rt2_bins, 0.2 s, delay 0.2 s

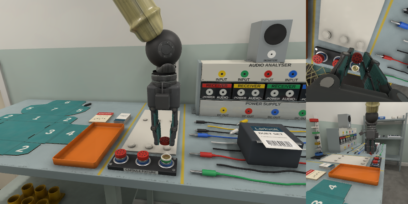R 427 -606 70, -1 -1 -100, -45 -89 1, 28. Base. Camera 5 -450 316, 91 -27 -31, -29 -96 -3

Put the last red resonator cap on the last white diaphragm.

0 123 129 128 128 128 128 196 128 128 128
